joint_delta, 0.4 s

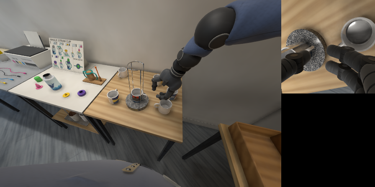R joints 125 26 -105 136 -55 8 -39, 526 59 936, 14 30 -94, -45 -83 -33, 26, tips 0 -42 177, 15 6 176, -15 6 175. Torso joints 514. Camera 131 24 1331, 65 25 -72, 35 -94 0

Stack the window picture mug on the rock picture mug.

R544411507528431479944500t500500500i500500500m500500500
